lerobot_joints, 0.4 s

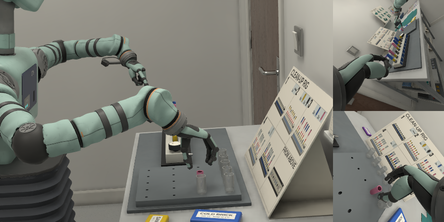R joints 48 68 -27 89 92 -72 26, 597 -358 92, 7 2 -100, 95 31 7, 37, tips 12 14 105, 20 64 105, 5 64 106. L joints 9 89 4 122 122 -53 -8, 428 287 145, 17 -20 -97, -62 74 -26, 0, tips 28 -65 80, 24 -92 102, 5 -34 53. Torso joints 238. Base. Camera 549 -1659 576, -2 97 -26, 100 0 -7
{"right_j1.pos": 48.0, "right_j2.pos": 67.9, "right_j3.pos": -26.8, "right_j4.pos": 88.8, "right_j5.pos": 91.7, "right_j6.pos": -71.6, "right_j7.pos": 25.6, "right_grip.pos": 46, "right_thumb_x.pos": 12.0, "right_thumb_y.pos": 14.4, "right_thumb_z.pos": 104.8, "right_index_x.pos": 20.1, "right_index_y.pos": 63.8, "right_index_z.pos": 105.4, "right_middle_x.pos": 5.1, "right_middle_y.pos": 64.5, "right_middle_z.pos": 105.8, "left_j1.pos": 9.2, "left_j2.pos": 88.6, "left_j3.pos": 3.7, "left_j4.pos": 122.0, "left_j5.pos": 122.3, "left_j6.pos": -52.7, "left_j7.pos": -7.9, "left_grip.pos": 0, "left_thumb_x.pos": 27.7, "left_thumb_y.pos": -65.5, "left_thumb_z.pos": 79.6, "left_index_x.pos": 24.2, "left_index_y.pos": -92.2, "left_index_z.pos": 102.1, "left_middle_x.pos": 4.5, "left_middle_y.pos": -33.6, "left_middle_z.pos": 53.5, "t1.pos": 237.5, "forward.pos": 0.0, "left.pos": 0.0, "turn_left.pos": 0.0}

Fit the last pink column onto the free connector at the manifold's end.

{"right_j1.pos": 46.4, "right_j2.pos": 66.8, "right_j3.pos": -27.1, "right_j4.pos": 88.5, "right_j5.pos": 89.7, "right_j6.pos": -69.5, "right_j7.pos": 24.6, "right_grip.pos": 27, "right_thumb_x.pos": 12.9, "right_thumb_y.pos": 23.8, "right_thumb_z.pos": 104.9, "right_index_x.pos": 20.1, "right_index_y.pos": 56.8, "right_index_z.pos": 105.4, "right_middle_x.pos": 5.0, "right_middle_y.pos": 56.0, "right_middle_z.pos": 105.9, "left_j1.pos": 9.2, "left_j2.pos": 88.6, "left_j3.pos": 3.7, "left_j4.pos": 122.0, "left_j5.pos": 122.3, "left_j6.pos": -52.7, "left_j7.pos": -7.9, "left_grip.pos": 0, "left_thumb_x.pos": 27.8, "left_thumb_y.pos": -66.4, "left_thumb_z.pos": 79.3, "left_index_x.pos": 24.4, "left_index_y.pos": -92.1, "left_index_z.pos": 102.0, "left_middle_x.pos": 4.5, "left_middle_y.pos": -34.1, "left_middle_z.pos": 53.2, "t1.pos": 237.5, "forward.pos": 0.0, "left.pos": 0.0, "turn_left.pos": 0.0}
